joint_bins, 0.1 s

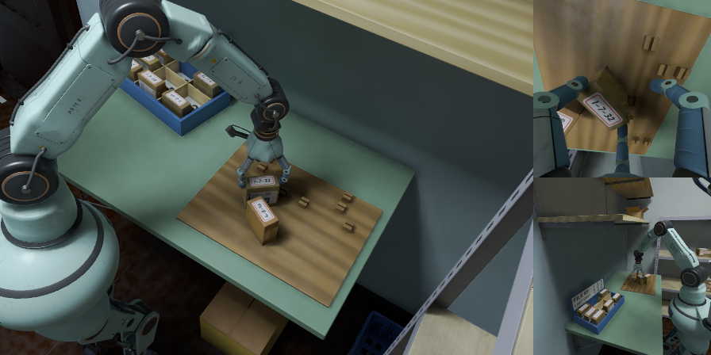R joints 38 32 102 5 41 -22, 394 -311 102, 0 0 -100, 94 -34 0, 95, tips 0 -61 147, 45 26 147, -46 28 147. Torso joints 310. Base. Camera -302 -671 1047, 57 28 -78, 53 -85 8

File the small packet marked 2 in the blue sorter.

128 123 127 128 134 128 137 128 129 128 127 127 128 128 128 128 128 128 128 128
